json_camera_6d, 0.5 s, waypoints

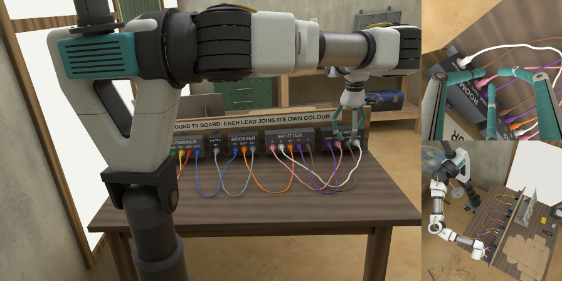R 513 -5 1152, 12 84 52, -92 30 -27, 28, tips 0 -20 200, 18 10 199, -17 10 199. Base. Camera 616, -11 -91 -40
{"arm": {"position": [0.513, -0.005, 1.152], "rotation": [0.383, 0.444, -0.810, -0.916, 0.298, -0.270], "gripper": 0.028, "thumb": [0.000, -0.020, 0.200], "index": [0.018, 0.010, 0.199], "middle": [-0.017, 0.010, 0.199]}, "base": [0.000, 0.000, 0.000]}

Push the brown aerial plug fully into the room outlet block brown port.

{"arm": {"position": [0.536, 0.022, 1.186], "rotation": [0.385, 0.438, -0.812, -0.914, 0.305, -0.268], "gripper": 0.028, "thumb": [0.000, -0.020, 0.199], "index": [0.018, 0.010, 0.199], "middle": [-0.018, 0.010, 0.199]}, "base": [0.000, 0.000, 0.000]}
